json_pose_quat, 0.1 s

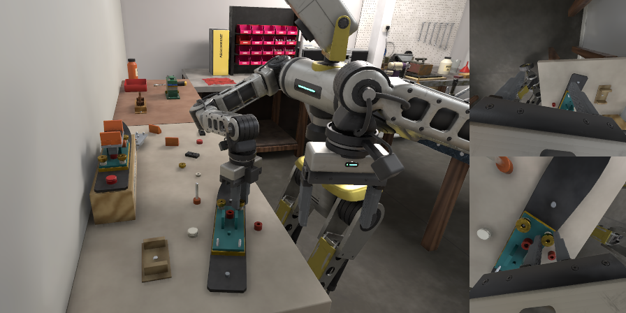R 332 61 47, 0 0 -100, -93 -37 0, 24. L 333 391 217, 0 0 -100, 90 -43 0, 88. Base. Camera 663 697 514, -40 -81 -42, -91 42 3
{"right": {"position": [0.332, 0.061, 0.047], "rotation": [0.001, -0.829, 0.559, 0.001], "gripper": 0.024}, "left": {"position": [0.333, 0.391, 0.217], "rotation": [0.002, -0.846, -0.533, -0.001], "gripper": 0.088}, "base": [0.000, 0.000, 0.000]}

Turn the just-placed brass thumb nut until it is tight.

{"right": {"rotation": [0.001, -0.827, 0.562, 0.001], "gripper": 0.000}, "left": {"position": [0.334, 0.391, 0.217]}}
